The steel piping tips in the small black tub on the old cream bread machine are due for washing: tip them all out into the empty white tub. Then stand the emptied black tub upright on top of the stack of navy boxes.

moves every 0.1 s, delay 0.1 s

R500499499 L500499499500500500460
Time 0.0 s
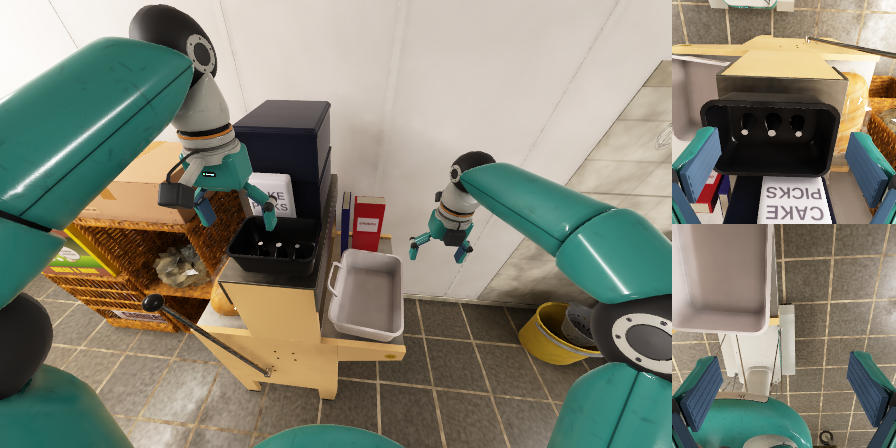C541 R559608337500600500599500489096e566549265 L458565320500600500401500510096e435540261

L500500499498497498460
L499503499496491495460
L498507499494485492460
L497508499492481490463
L497509499490479489500
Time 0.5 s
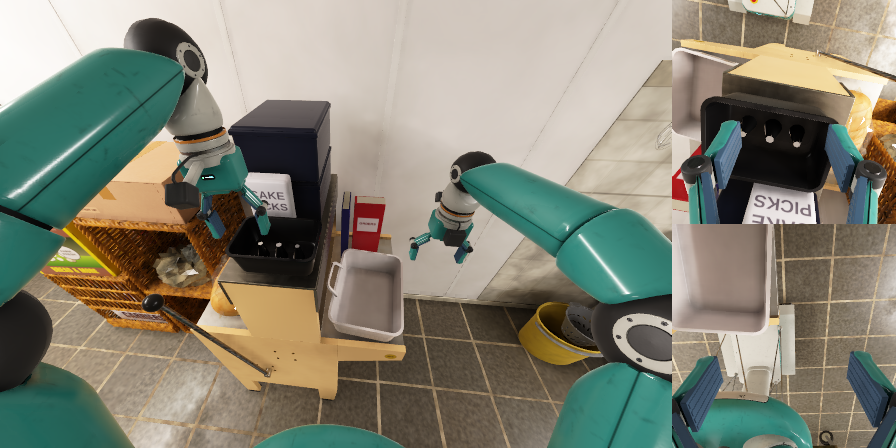C541 R559608337500600500599500489096e566549265 L457567320510599493401509493061e434540262

L498510499490479489500
L498509500491479489500
L498509500491478489500
L498509501490478489500
L498509502490478488500
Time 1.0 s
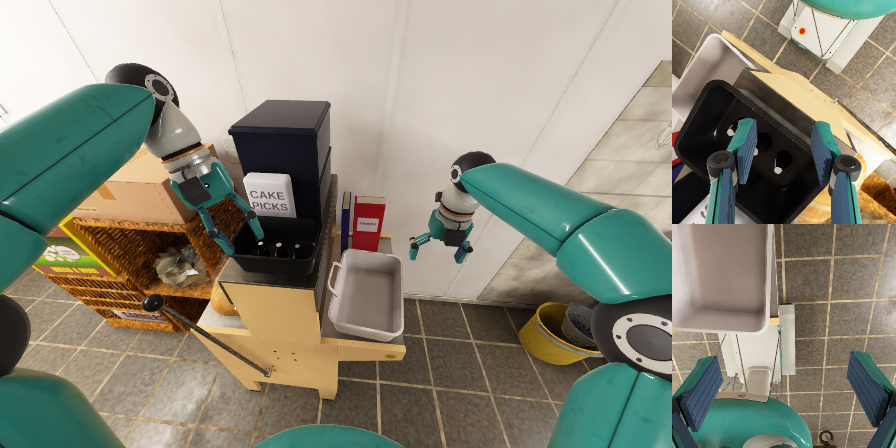C541 R559608337500600500599500489096e566549265 L456573321535592484416524451045e428542262

L497508503491479489500
L497507502491479489500
L498507503490479489500
L497507504489479489500
L497508504489478490500
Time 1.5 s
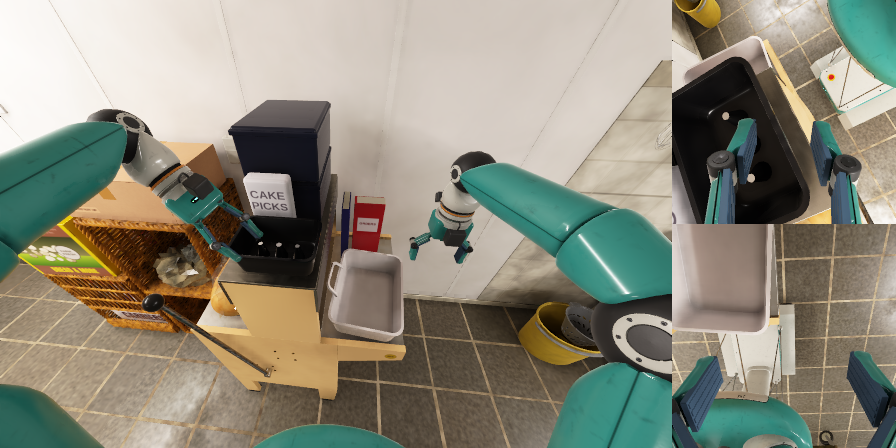C541 R559608337500600500599500489096e566549266 L455578323560579487449525417045e422543259

L497507504490478490500
L498505503491481491500
L498504503493485492500
L498503502496491495500
L499500500498496498500
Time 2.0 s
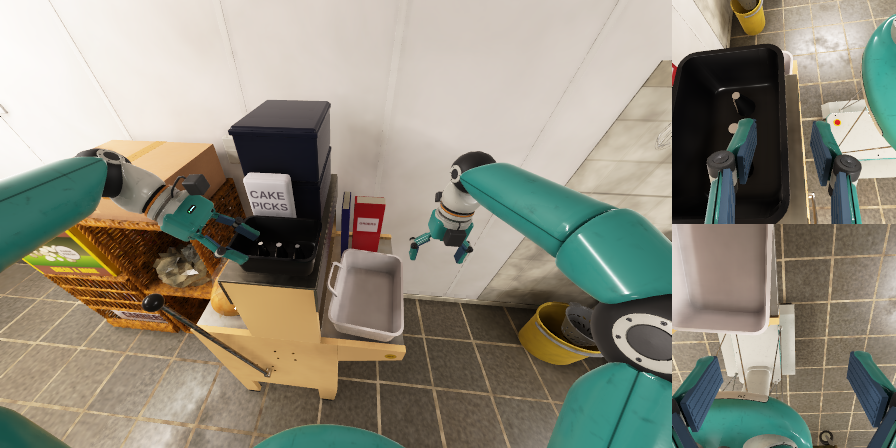C541 R559608337500600500599500489096e566549265 L453582325575566498485515402045e418542255

hold
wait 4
L500498499
hold
hold
L501500499500500499495
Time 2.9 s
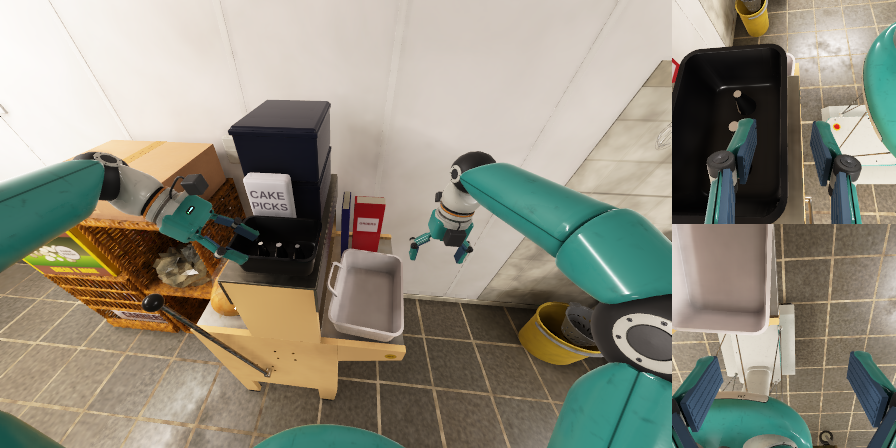C541 R559608337500600500599500489096e566549265 L453582325576565499487514402045e418542254

L504510501500500495500
L507520503499500491488
L507524503499500490500
L506523502499500491491
L504518501500500494500
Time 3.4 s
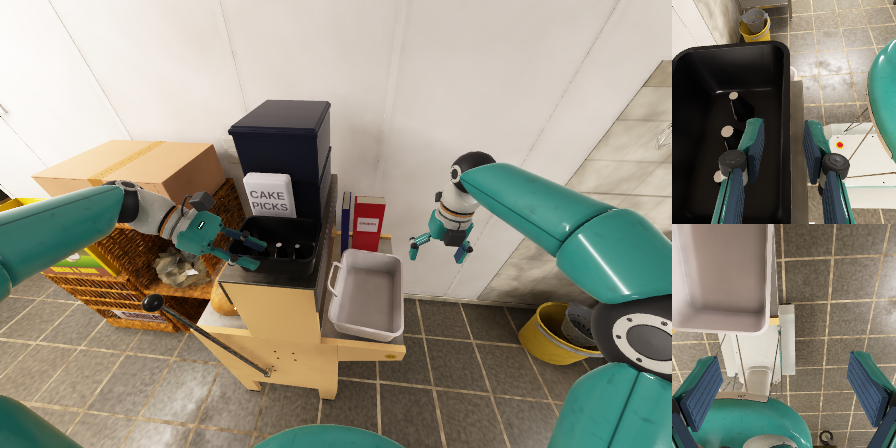C541 R559608337500600500599500489096e566549265 L456591326584555498489514402031e417544256

L501511500500500497500
L500505500
hold
hold
L500498499500500500474
hold
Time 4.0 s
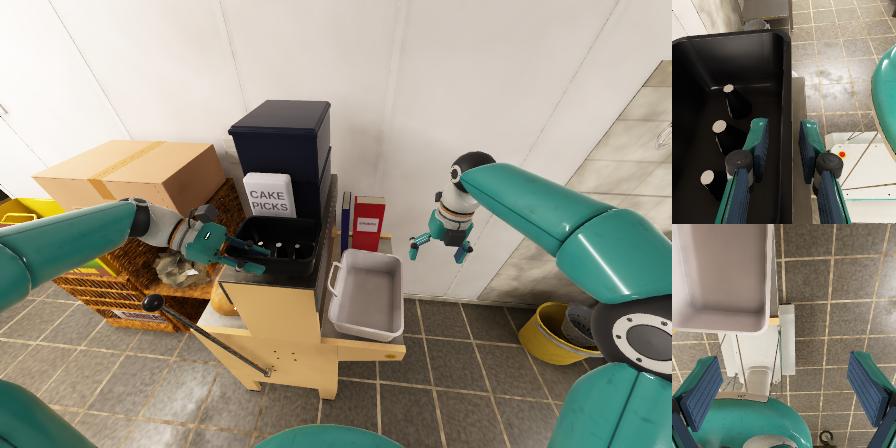C541 R559608337500600500599500489096e566549265 L457596326586551498489514402025e416545259

hold
hold
hold
hold
hold
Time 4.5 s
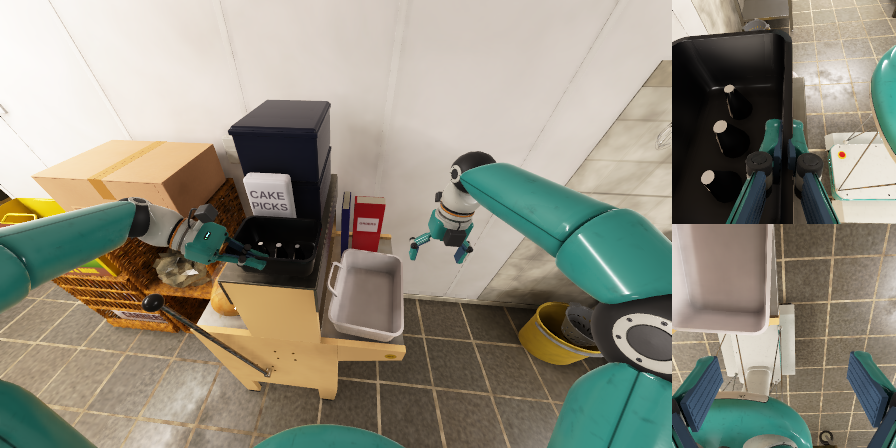C541 R559608337500600500599500489096e566549265 L457596326586551498490514402002e416545259

hold
hold
hold
R500496500 L500497499
R500490500e500492500 L500491499e500492500
R500483499e500483500 L500482500e500483501
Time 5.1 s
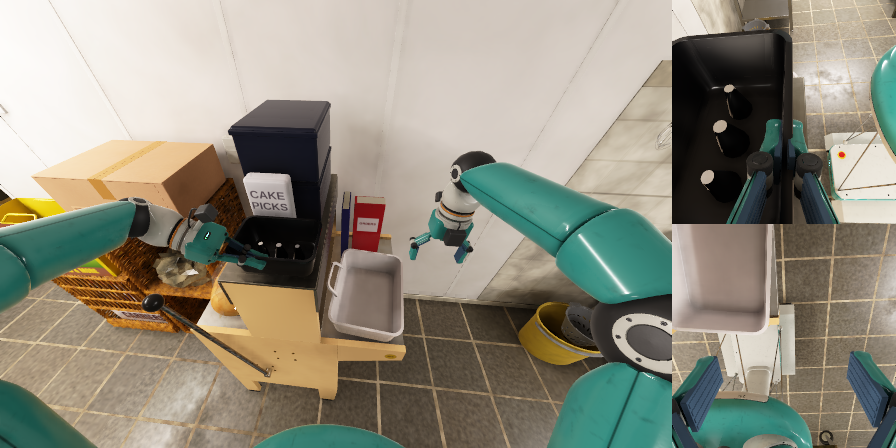C541 R559607337500600500599500489096e566549265 L457596326586551498490514401002e416545259

R500476499e500478500 L500476499e500479500
R500473499e499479500 L500473499e500479499
R500475500e499480500 L500474500e500480499
R500479500e500480500 L500478500e500480500
R500480499e500480500 L500480499e500480501
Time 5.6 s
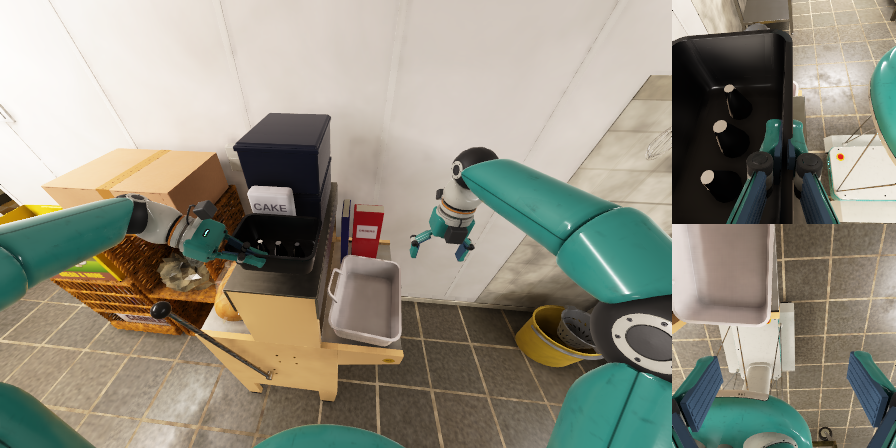C541 R559606337500600500599500489096e566549265 L457594326586551498489514402002e416545259

R500481499e500480500 L500481499e500480501
R500485499e501481500 L500486499e499482502
hold
hold
hold
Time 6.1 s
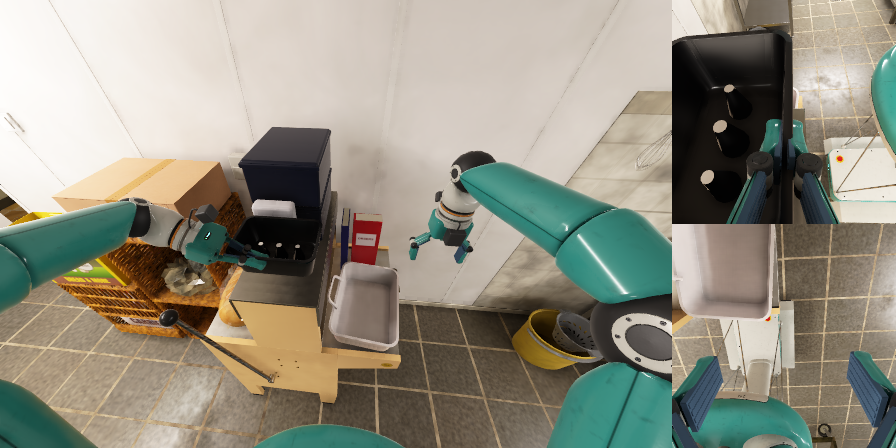C541 R559608337500600500599500489096e566549266 L457596326586551498489514402002e416545259

hold
L500497499
L502498498501501501500
L514502492502502507500
L528506487502503513500
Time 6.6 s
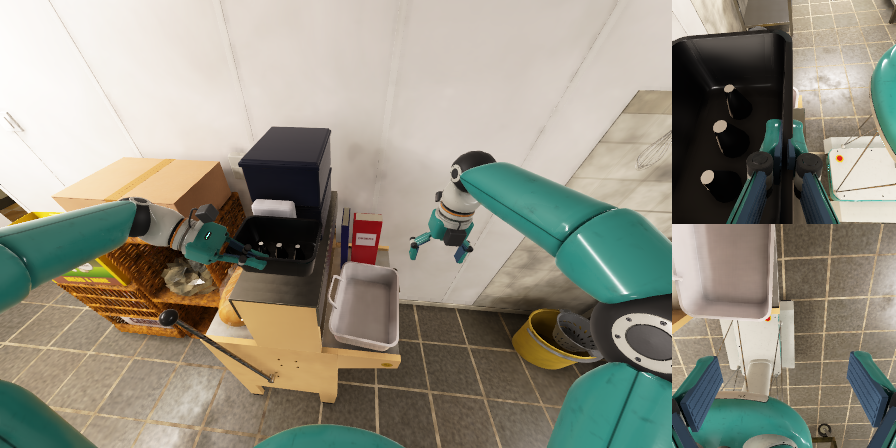C541 R559608337500600500599500489096e566549266 L457596326586552498489514402002e416545259

L541509484503506519500
L548512485504508523500
L550514492505509524500
L549516500506509524500
L546518508508510523500
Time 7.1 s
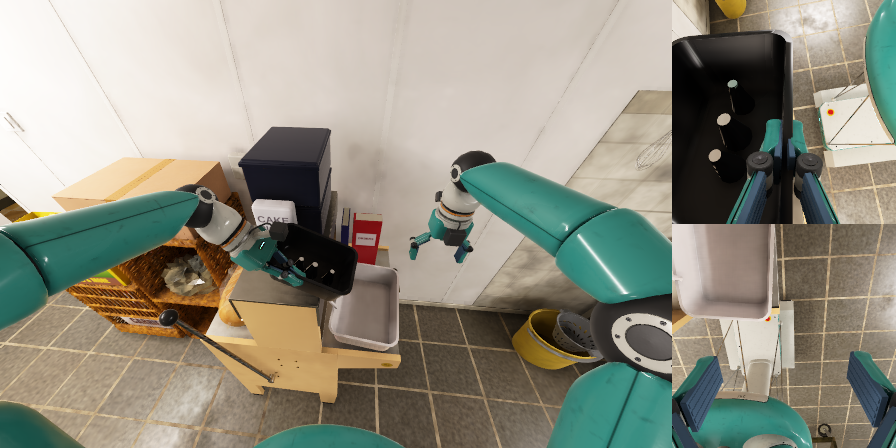C541 R559608337500600500599500489096e566549266 L480603320560580493472513405002e425541256

L543520513509511522500
L538524517509512521500
L532528522509514520500
L526531526510516519500
L521533529511517517500
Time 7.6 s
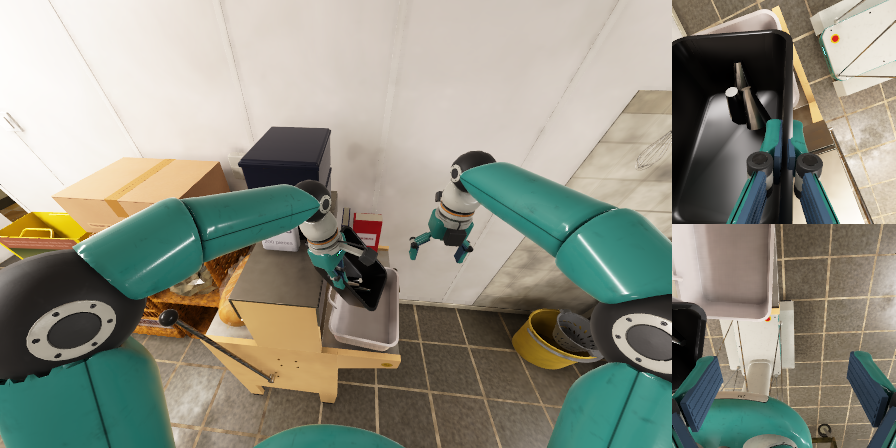C541 R559608337500600500599500489096e566549265 L502616327519598498446509416002e447544273

L516535530512519515500
L511537531512520514500
L508538531513520513500
L506539531514520512500
L505539528514520510500
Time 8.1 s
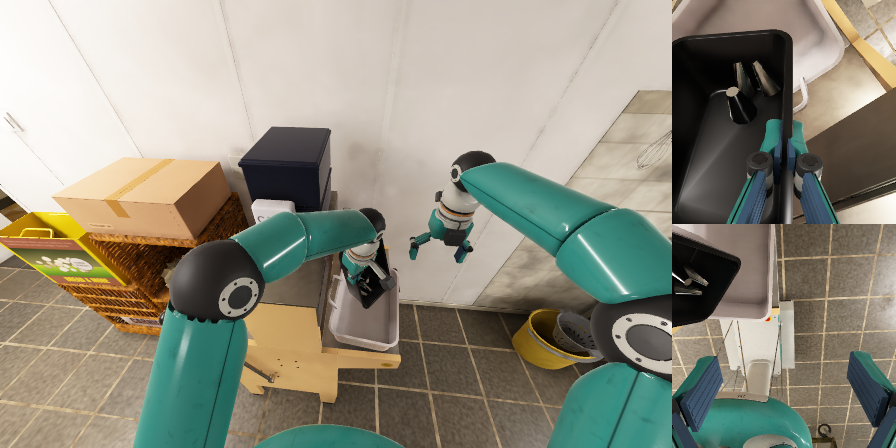C541 R559608337500600500599500489096e566549265 L511637344493598519418505443002e467556285

L504538524514520509500
L502534519514518507500
L501530514514516506500
L499525509513514505500
L498520504513512505500
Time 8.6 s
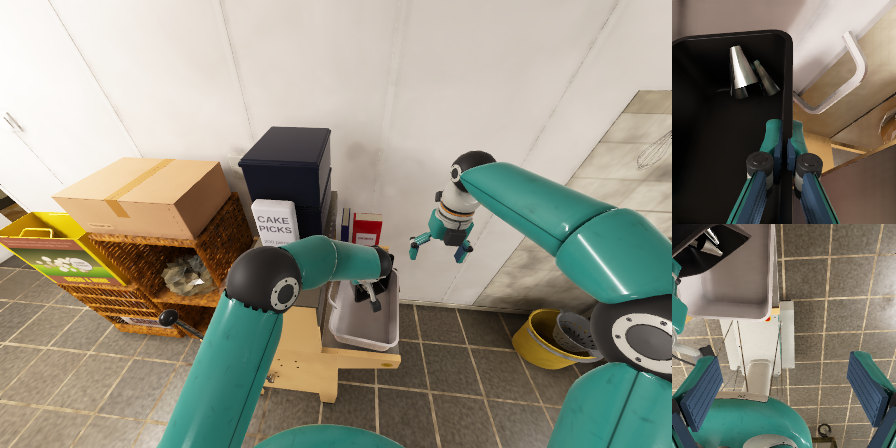C541 R559608337500600500599500489096e566549265 L515657357489587547403501476002e475565292

L497515500513510504500
L497512496513509503500
L496509494514509503500
L496506492515509503500
L497504490515509502500
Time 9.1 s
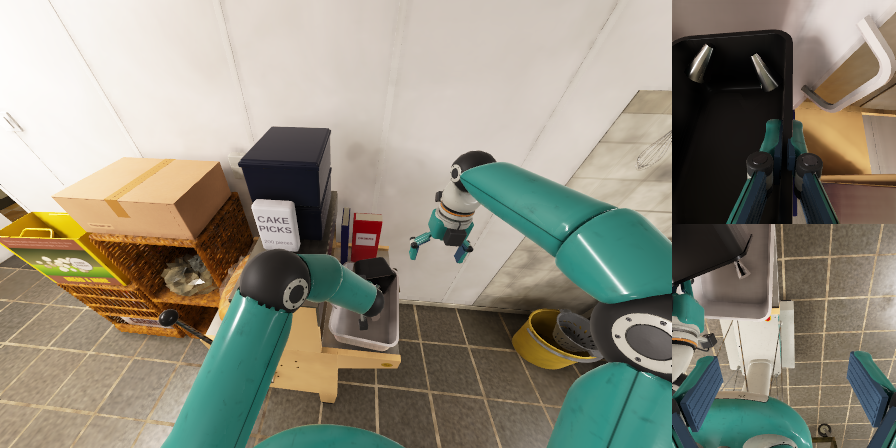C541 R559608337500600500599500489096e566549265 L514666357495572570400497496002e477568294

L497503488515509502500
L497502490513508501500
L498501492509506500500
L499500496505503500500
L499499499
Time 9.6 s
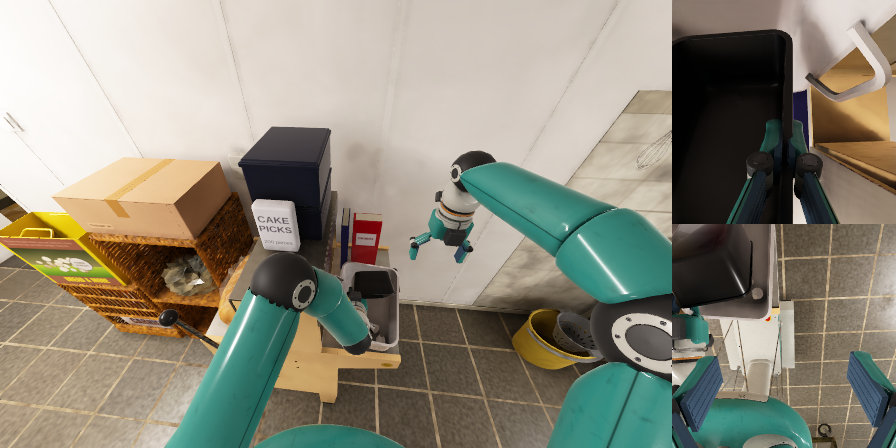C541 R559608337500600500599500489096e566549265 L512669351505553585401494510002e479572296

hold
hold
hold
hold
hold
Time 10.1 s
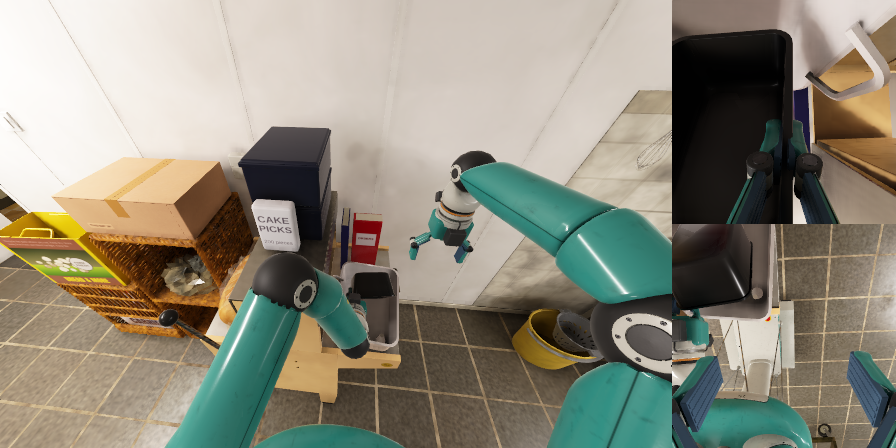C541 R559608337500600500599500489096e566549265 L512669351506551586401493511002e479573296

hold
hold
hold
hold
hold
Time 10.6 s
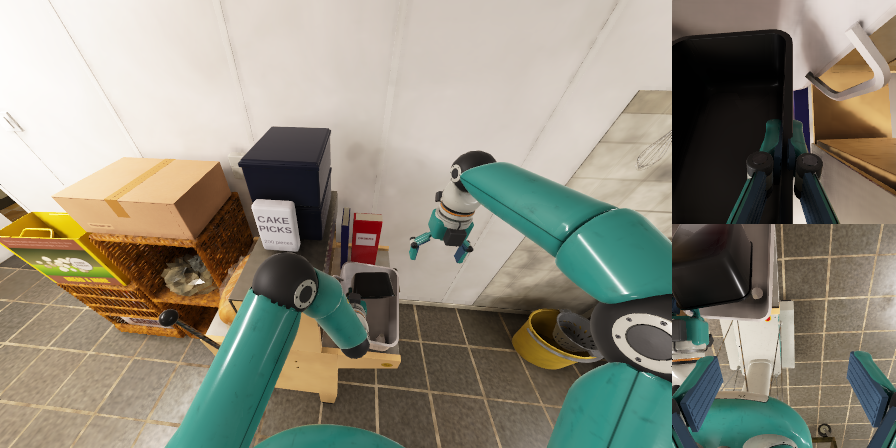C541 R559608337500600500599500489096e566549265 L512669351506551586401493511002e479573296

hold
hold
L500497500499499500500
L501488501496496500500
L501478503493494500500
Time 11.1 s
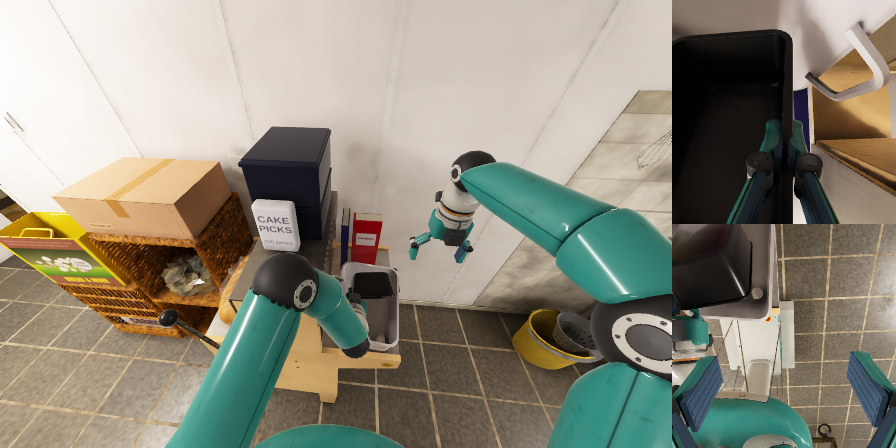C541 R559608337500600500599500489096e566549265 L512669351505552585401493510002e479573296

L501470505490491499500
L500467506489489498500
L499467506489489498500
L498469505489489497500
L497469504489489497500
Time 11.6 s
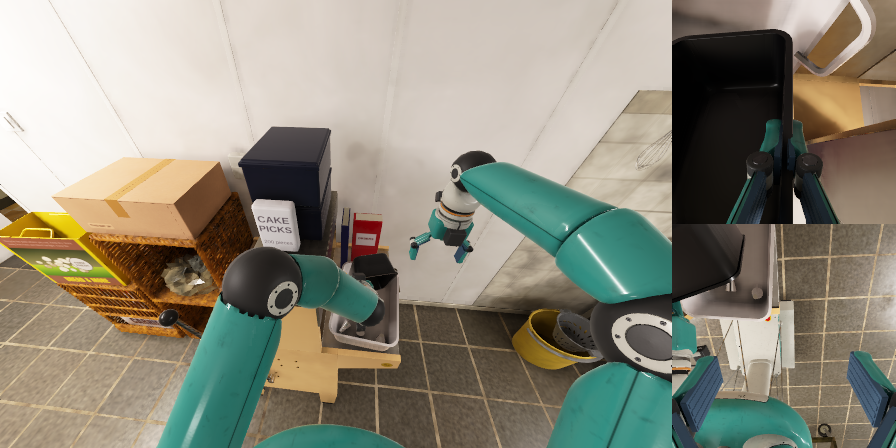C541 R559608337500600500599500489096e566549266 L512654354492567574400495494002e475561288

L496468503489488497500
L495466501488486496500
L494463499487485494500
L494458495486483493500
L494454492486481492500
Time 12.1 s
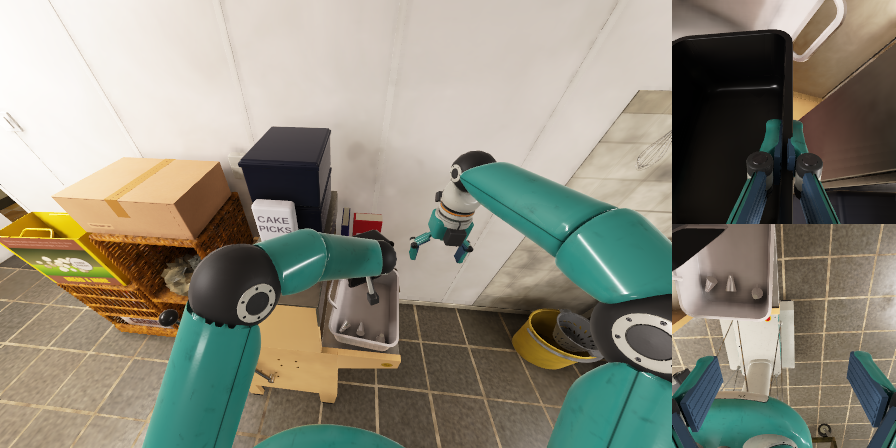C541 R559608337500600500599500489096e566549265 L510635356482583554405499470002e470555284

L496453488486480490500
L496453486487479489500
L496454484488479489500
L497454482489478488500
L499454482490478487500
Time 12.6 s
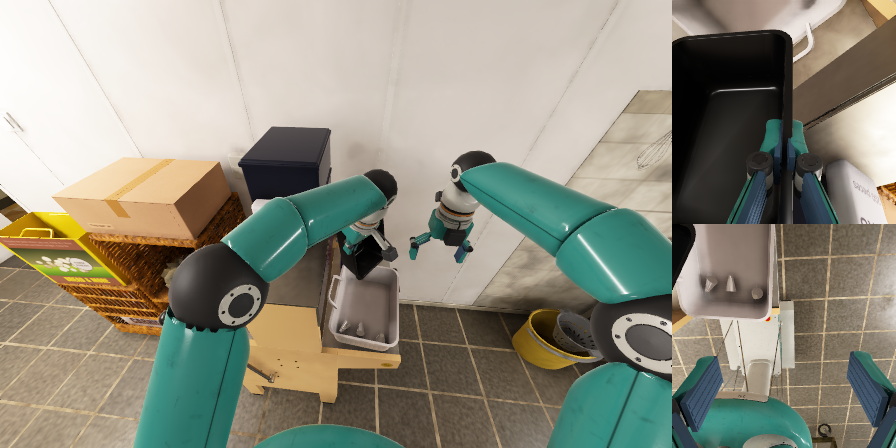C541 R559608337500600500599500489096e566549265 L508610350486596524423504437002e468553282

L499454482491478487500
L500455482492478486500
L501455482493479485500
L501455484494479485500
L501456487495478485500
